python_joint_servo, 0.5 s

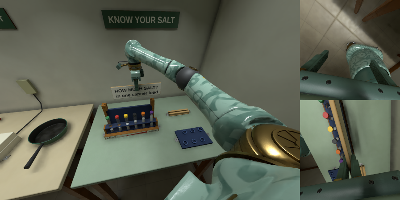R joints 93 35 -69 61 129 -135 12, 593 -311 1110, 0 0 -100, 89 -46 0, 8. L joints -11 9 -7 119 51 -126 55, 278 239 761, 0 0 -100, 0 -100 0, 110. Torso joints 367. Base. Head -38 37. Camera 125 -53 1418, 63 -49 -60, -61 -79 0
right.servo_j([1.626, 0.610, -1.206, 1.064, 2.246, -2.354, 0.204])
right.gripper.move(0.008)
left.servo_j([-0.195, 0.161, -0.118, 2.077, 0.898, -2.201, 0.961])
left.gripper.move(0.110)
torso.move(0.367)
base.move(0.000, 0.000, 0.000)
head.move(-0.656, 0.643)

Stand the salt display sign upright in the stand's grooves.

right.servo_j([1.629, 0.452, -1.212, 0.944, 2.176, -2.300, 0.203])
right.gripper.move(0.000)
head.move(-0.655, 0.644)
